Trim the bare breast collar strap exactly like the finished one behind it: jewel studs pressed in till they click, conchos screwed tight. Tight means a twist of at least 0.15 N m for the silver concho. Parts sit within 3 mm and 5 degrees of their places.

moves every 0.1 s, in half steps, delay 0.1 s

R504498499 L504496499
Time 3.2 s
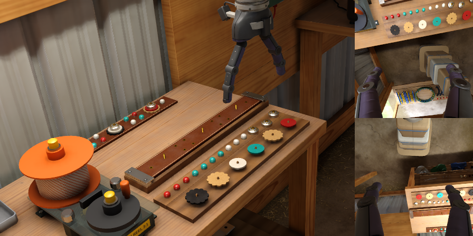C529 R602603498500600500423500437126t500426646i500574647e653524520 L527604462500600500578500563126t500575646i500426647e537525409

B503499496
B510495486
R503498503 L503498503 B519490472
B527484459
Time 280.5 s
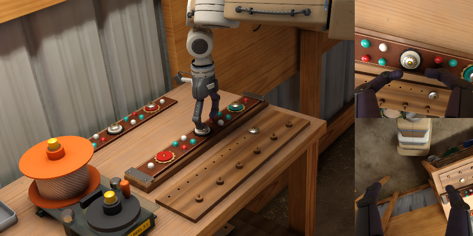C529 R617603542500600500408500462126t500426646i500574647e673524548 L505666532500600500526500597038t500528630i500473631e514572484

L568496500500378500500
L567498499500376500500e502506509
L567498499500378500500e505500512
L569496499500376500500e506498516
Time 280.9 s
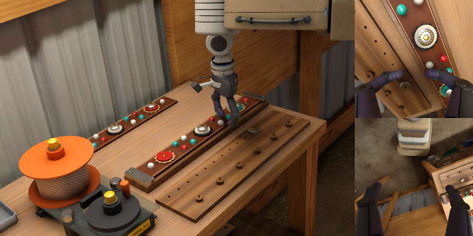C529 R617603542500600500408500462126t500426646i500574647e673524548 L518666532499600500444500583038t500528630i500473631e514574484

L568496497500376500500e506504519
L561498498500384500500e508508517
L548506499501406499500e508504520
L531508499500436497500e506500516
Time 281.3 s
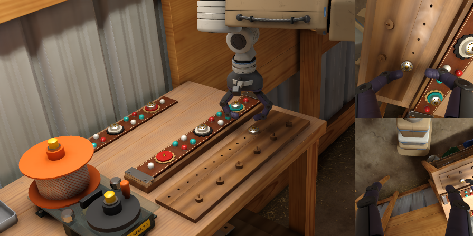C529 R617603542500600500408500462126t500426646i500574647e673524548 L531666532499600500401499517038t500528630i500473631e515574487

L516502499499468499500
hold
hold
hold
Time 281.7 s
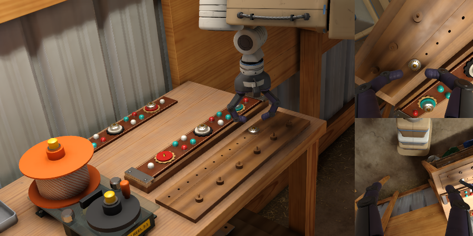C529 R617603542500600500408500462126t500426646i500574647e672524548 L534667532500600499400500496038t500528630i500473631e516574488

hold
hold
L501498499
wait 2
L503496500
hold
L503500500
L501516499
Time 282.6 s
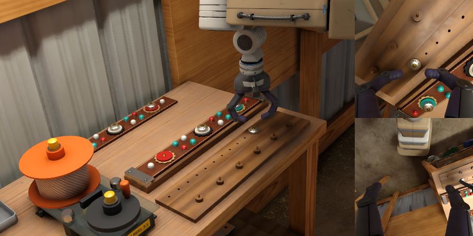C529 R617603542500600500408500462126t500426646i500574647e672524548 L533667533500600499400500496038t500528630i500473631e516574489

L503534497
L503536497
L503528500t500495500i500505500
L503518497
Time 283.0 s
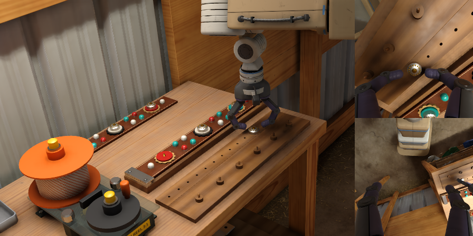C529 R617603542500600500408500462126t500426646i500574647e672524548 L533675532500600499400500496036t500527630i500474631e517578490

L504512499i500505500
L503506497t500498500i500505500
Lt500503500i500505500
Li500502500
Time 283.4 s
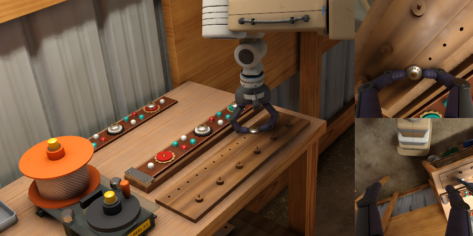C529 R617603542500600500408500462126t500426646i500574647e672524548 L534676532500600499400500496028t500525630i500479631e517579490

Lt500500499i500502499
Lt500498499i500503498
Lt500496499i500504498
Lt500497500i500504499
hold
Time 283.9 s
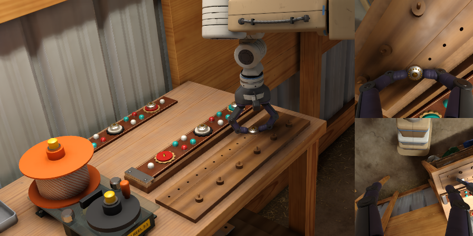C529 R617603542500600500408500462126t500426646i500574647e672524548 L533677532500600499400500496026t500524629i500481630e517579490

hold
L503492500t500497499
L501482499501498501500i500504499
L497464497501486501500
L492450494500466500500
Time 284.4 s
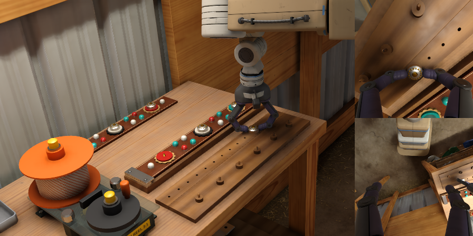C529 R617603542500600500408500462126t500426646i500574647e672524548 L533673532500600500400500492026t500523629i500481630e516578489

L477442486500432500500t500498500
L461444478500402500500i500503499e484460468
L442456469500384500500e482458460
L429474464500382500500t500497499i500504499e482480454
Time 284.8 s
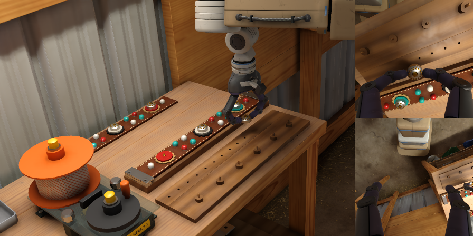C529 R617603542500600500408500462126t500426646i500574647e672524548 L525663529500600500423500436026t500524630i500481630e513571482

L424488461500380500500t500496499e487500453
L422494463500382500500i500505498e486504458
L421496461499380501500
L423498460499380501500
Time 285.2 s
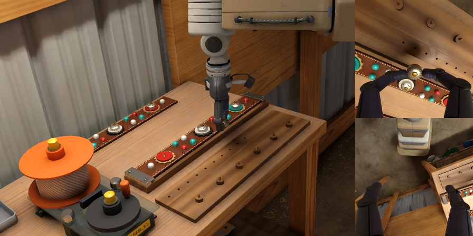C529 R617603542500600500408500462126t500426646i500574647e672524548 L508662521501600500497500400025t500523630i500481631e510571472

L423498460499380501500
L421496461500380503500
L421496461500380503500
L425496463501380501500
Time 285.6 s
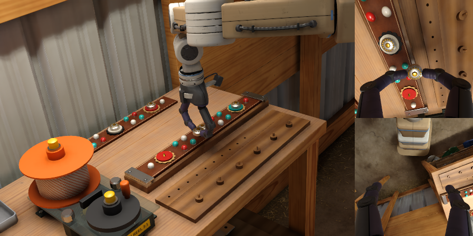C529 R617603542500600500408500462126t500426646i500574647e673524548 L492662513500600500572500431025t500523630i500481630e509573467

L423496460501378501500
L424496461499382501500
L440496470499402501500t500497499
L458496478500422503500
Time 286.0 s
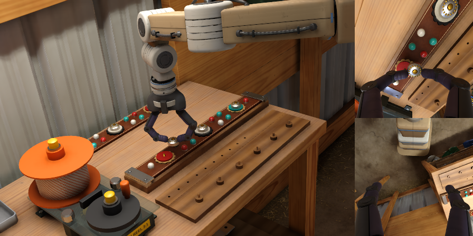C529 R617603542500600500408500462126t500426646i500574647e673524548 L476662506501600500600499505022t500521630i500483630e509576468

L478494488500454503500i500504499
hold
hold
hold
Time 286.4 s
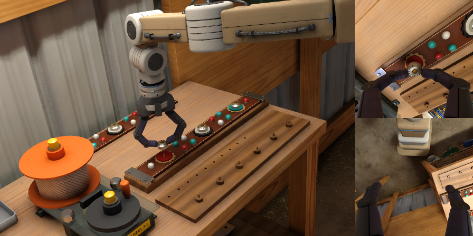C529 R617603542500600500408500462126t500426646i500574647e673524548 L473662505500600500597500525022t500521630i500483630e510576470

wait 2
L506496497
Le501494504
hold
L506496497
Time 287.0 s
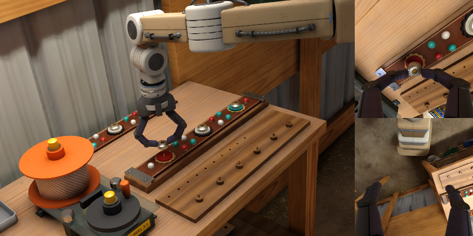C529 R617603542500600500408500462126t500426646i500574647e673524548 L473662505500600500597500525022t500521630i500483630e509575469

hold
hold
L506498497
L504502496
L504508496
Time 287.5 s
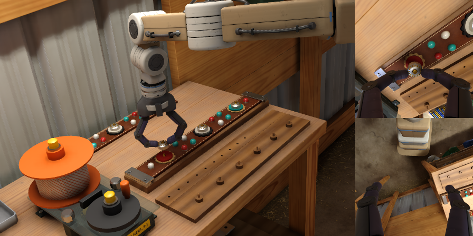C529 R617603542500600500408500462126t500426646i500574647e673524548 L473663505500600500597500525022t500521630i500483630e509576469

L504512496
L504514496
L503512497
L503508497
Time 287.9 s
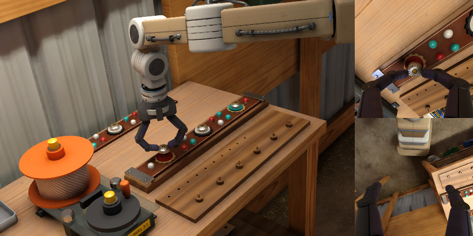C529 R617603542500600500408500462126t500426646i500574647e673524548 L473666504500600500597500525022t500521630i500483630e510577469

L506508497
L506506497
L504502499
L504500499
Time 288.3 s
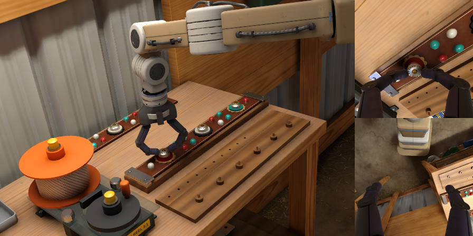C529 R617603542500600500408500462126t500426646i500574647e673524548 L473668504500600500597500525021t500521630i500483631e510578470

Lt500497499i500505498
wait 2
Lt500499499i500503499
Lt500500499i500501500
Lt500502500i500498500
Lt500505500i500495500
Lt500506500i500491500
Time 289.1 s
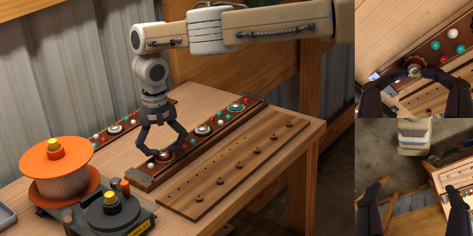C529 R617603542500600500408500462126t500426646i500574647e673524548 L473668504500600500597500525025t500523630i500481631e510578470

Lt500504500i500493500
Lt500501500i500496500
hold
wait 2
L504498499
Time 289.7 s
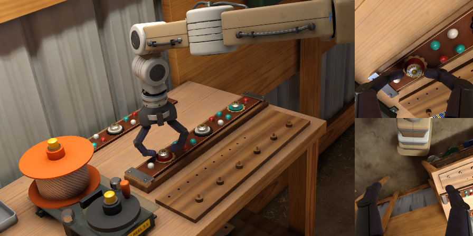C529 R617603542500600500408500462126t500426646i500574647e673524548 L473668504500600500597500525035t500526630i500475631e510578470

L506506503
L506508503t500493500i500505500
hold
Li500505500
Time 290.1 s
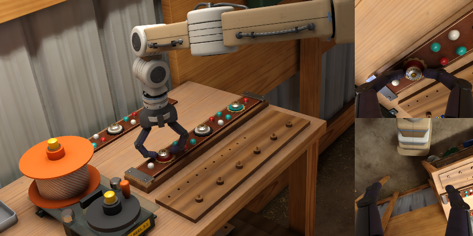C529 R617603542500600500408500462126t500426646i500574647e673524548 L473670505500600500597500525028t500522630i500478631e510579471

Lt500502500i500502500
Lt500500499i500504498
Lt500497497i500507496
Lt500494497i500510495
hold
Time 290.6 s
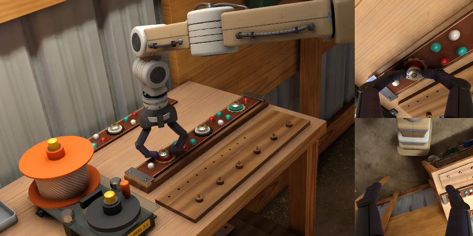C529 R617603542500600500408500462126t500426646i500574647e673524548 L473670505500600500597500525025t500522629i500480630e510579471

Lt500494498i500509497
Li500509497
L504496499500524500500t500494498
L504496499500568500500i500510496
L504496499500604500500
L504496499500616500500
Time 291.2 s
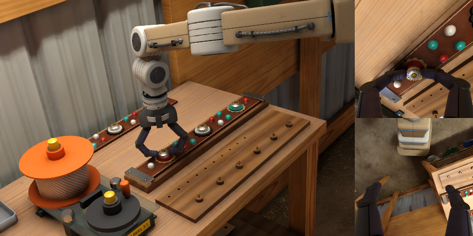C529 R617603542500600500408500462126t500426646i500574647e673524548 L473670505500600500600500495024t500521630i500480630e510579471

L504496499500620500500
L504496499500620500500e501484510
L504496499500618500500
L504494499500618500500
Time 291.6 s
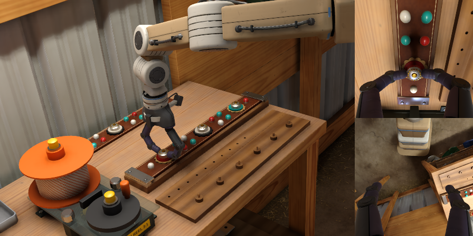C529 R617603542500600500408500462126t500426646i500574647e673524548 L473670505500600500563500422024t500522630i500480630e510576472

L504496499501616499500e501504507
L506496500501620499500
L504496499500618500500
L504496499500620500500e501504510
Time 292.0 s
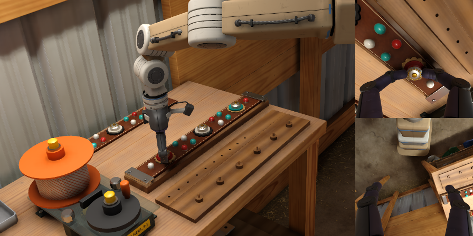C529 R617603542500600500408500462126t500426646i500574647e673524548 L473670505501600500485500401024t500522630i500481630e510575472

L504496499500618500500
L504496499500620500500e503510506
L504496499500618500500
L504496499500620500500
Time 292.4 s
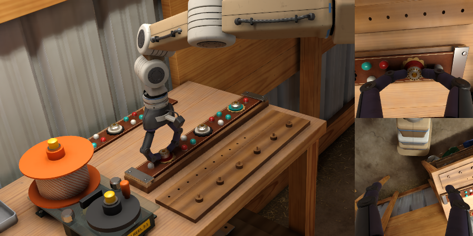C529 R617603542500600500408500462126t500426646i500574647e673524548 L473670505500600500417500445024t500522630i500481630e510575472

L504496499500618500500e501506507
L504496499500616500500
L506498497500616500500
L504498499500618500500e501504507
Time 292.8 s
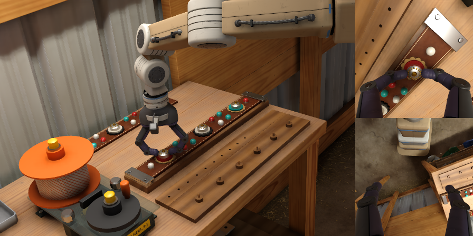C529 R617603542500600500408500462126t500426646i500574647e673524548 L474670505500600500403500524024t500521630i500481630e510575471

L504498499500620500500
L503498497500618500500e500510506
L502498496500618500500t500496498i500506498
L502500496500620500500t500498499i500504499
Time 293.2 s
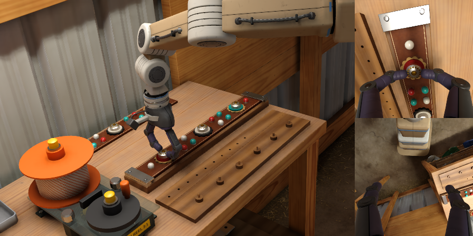C529 R617603542500600500408500462126t500426646i500574647e673524548 L474670505500600500454500589023t500520629i500481630e510575471

L500500497500616500500e504504507
L500500497500618500500
L501500499500616500500
L501500499500618500500
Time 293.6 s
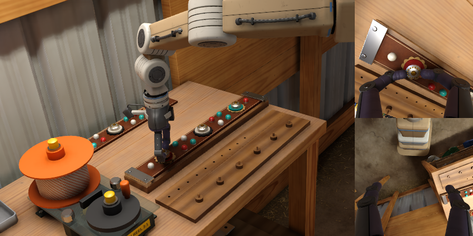C529 R617603542500600500408500462126t500426646i500574647e672524548 L474670505500600500534500594023t500520629i500480630e510574471

L501500499500594500500
L501500501500550500500
L501500501
hold
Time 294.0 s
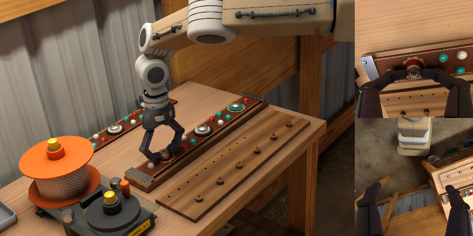C529 R617603542500600500408500462126t500426646i500574647e672524548 L473670505500600500577500564023t500520629i500480629e510573472

hold
Lt500499500i500502500
Lt500500501i500501500
Lt500502500i500498500
Lt500505500i500496500
Lt500504500
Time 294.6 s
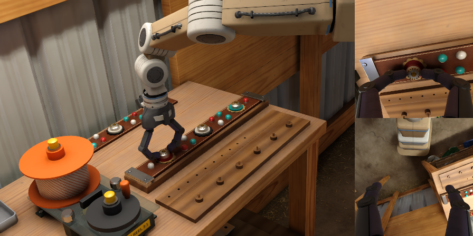C529 R617603542500600500408500462126t500426646i500574647e672524548 L473670505500600500577500564026t500522629i500479629e510573472

hold
hold
L504494496500500500500t500501501i500499501
L504496496500476500500
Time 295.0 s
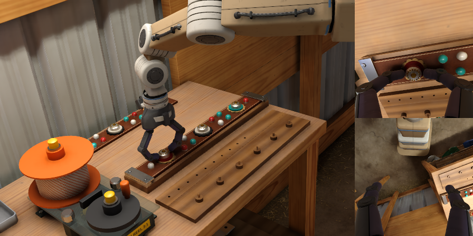C529 R617603542500600500408500462126t500426646i500574647e673524548 L473670505500600500577500564032t500525629i500476630e510573472

L503496497500432500500
L503496497500396500500i500499500
L506496497500384500500
L506496497499382501500
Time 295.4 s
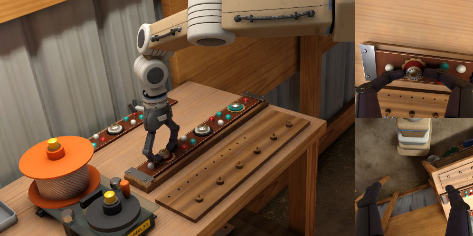C529 R617603542500600500408500462126t500426646i500574647e673524548 L473670505500600500536500593034t500526630i500475630e510575471

L507496499499384501500
L506496500501384501500
L504496499501380501500
L504496496500382500500
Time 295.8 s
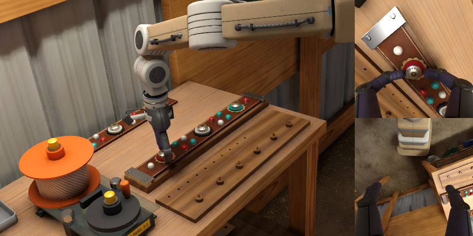C529 R617603542500600500408500462126t500426646i500574647e673524548 L473670505500600500456500590034t500526630i500475630e510578470

L506496497500382500500
L506496500500382500500
L504496499500384500500
L504496499500384500500
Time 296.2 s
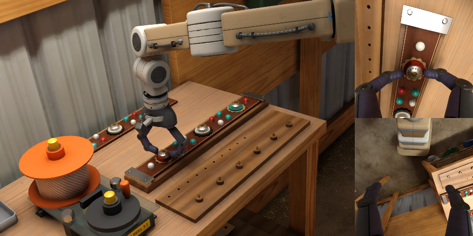C529 R617603542500600500408500462126t500426646i500574647e673524548 L473670505500600500404500528034t500526630i500475630e510580471

L504496499500384500500
L506496497500382500500e500506511
L506498497500384500500
L504496499500382500500e501502513
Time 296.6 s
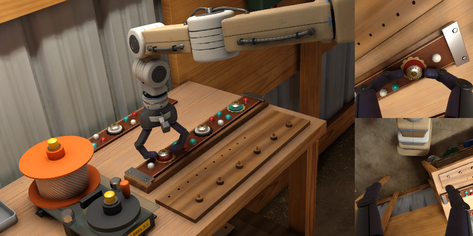C529 R617603542500600500408500462126t500426646i500574647e673524548 L473670505500600500414500449034t500526630i500475630e510582471

L504496499500382500500
L504494499500384500500e501498510
L506496497500382500500
L504496499500384500500e502498509
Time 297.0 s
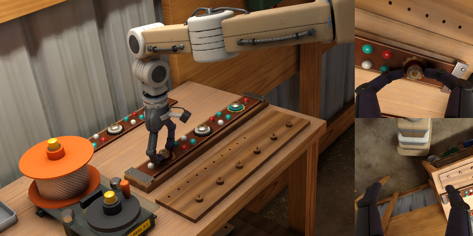C529 R617603542500600500408500462126t500426646i500574647e673524548 L473670505501600500479500402034t500526630i500475630e510581471

L504498496499382501500
L504496499499384501500
L504496499500384500500e504504507
L506496497500382500500
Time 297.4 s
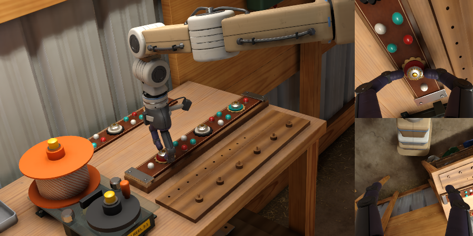C529 R617603542500600500408500462126t500426646i500574647e673524548 L473670505500600500558500418034t500526630i500475630e511582472

L504494496501382501500e498498504
L504496496501380501500t500495500i500505500
L504498496500384500500
L506498497500410500500
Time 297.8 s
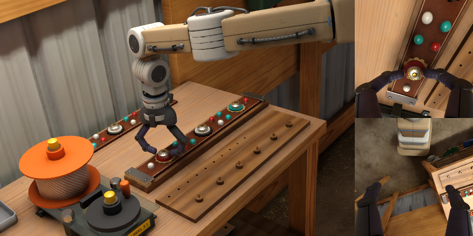C529 R617603542500600500408500462126t500426646i500574647e673524548 L473670505500600500599500488030t500523630i500477630e511582472

L504496499500452500500t500502500i500505500
L506496497500510500500t500501499i500502499
L506496497500570500500t500498499i500505498e498490507
L506496497500608500500t500495498i500508496
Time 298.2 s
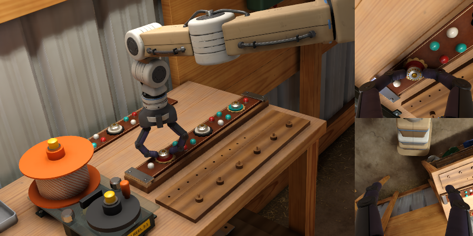C529 R617603542500600500408500462126t500426646i500574647e673524548 L473670505500600500600500508028t500524630i500479631e511582472

L506494500501620501500t500494498i500509496
L506494500501622501500t500494498i500510496
L504496499500622500500t500494498i500510496
L504496499500622500500
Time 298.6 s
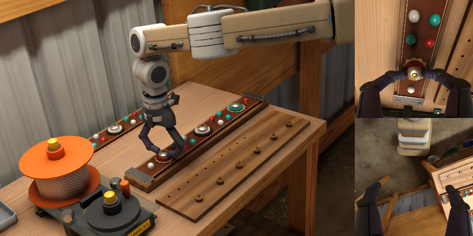C529 R617603542500600500408500462126t500426646i500574647e673524548 L473670505500600500572500431024t500522629i500481630e510580471

L506496497500620500500t500493497
L506498497500624500500
L506498497500622500500t500495498i500507498e501486510
L504498499500624500500t500496499i500505499
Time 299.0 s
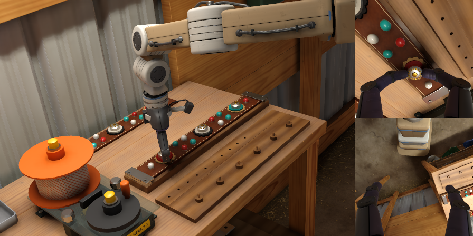C529 R617603542500600500408500462126t500426646i500574647e673524548 L473670505500600500496500400023t500522629i500482629e510577471

L504498499500624500500
L504500499500624500500
L504500499500624500500
L504500499500622500500e501504507
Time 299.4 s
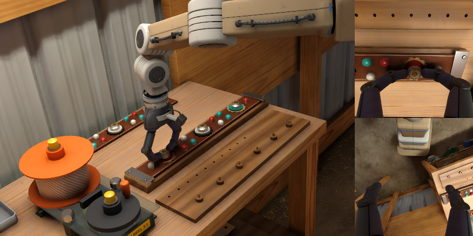C529 R617603542500600500408500462126t500426646i500574647e672524548 L474670505500600500421500438023t500522630i500482630e510575472

L504500499500622500500
L504500499500622500500e503506506
L503498500500622500500
L503500500500622500500e504508507
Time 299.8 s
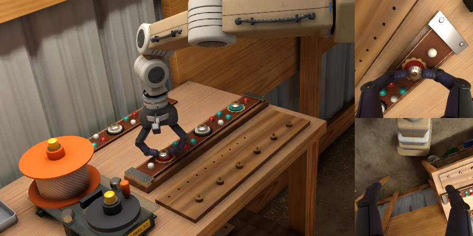C529 R617603542500600500408500462126t500426646i500574647e672524548 L474670505500600500402500518023t500522629i500482630e510575472

L503500500500624500500
L504500499500622500500e500508506
L504500499500622500500
L504500499500622500500e503504506
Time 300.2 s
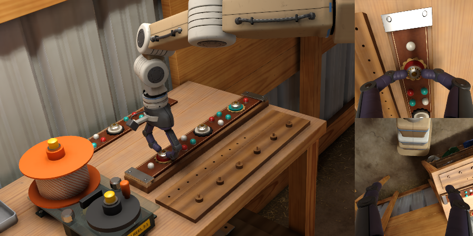C529 R617603542500600500408500462126t500426646i500574647e673524548 L473670505500600500450500587023t500521629i500481630e510575471

L504498499500624500500e503506506
L504500499500622500500
L504500499500620500500
L504500499500620500500
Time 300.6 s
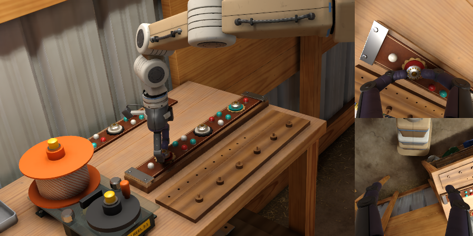C529 R617603542500600500408500462126t500426646i500574647e673524548 L473670505500600500533501594023t500521629i500481630e510574472

L504500499501622499500
L504500499501596499500
L504500499500552500500
hold
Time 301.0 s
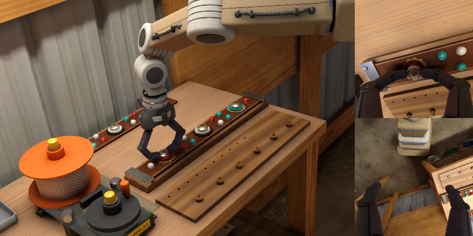C529 R617603542500600500408500462126t500426646i500574647e673524548 L473670505500600500588500548023t500521629i500481630e510572472

hold
Lt500498499i500504499
Lt500499500i500501500
Lt500501500i500499500
Lt500503500i500497500
Lt500505500i500496500
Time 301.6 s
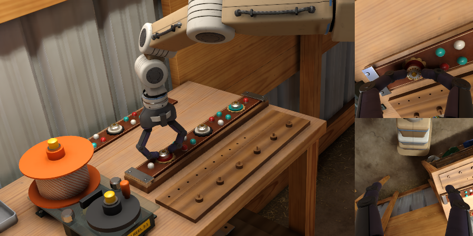C529 R617603542500600500408500462126t500426646i500574647e673524548 L473670505500600500589500545026t500522629i500479630e510572472

hold
Lt500502500i500498500
L504494499500500500500i500498500
L504494499500492500500
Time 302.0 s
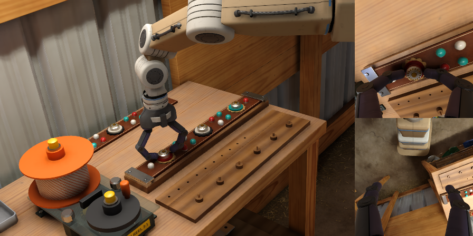C529 R617603542500600500408500462126t500426646i500574647e673524548 L473670505500600500589500546033t500526629i500476630e510572472

L504496499500452500500t500500501
L504496496500408500500
L504496496500384500500
L504496499500382503500
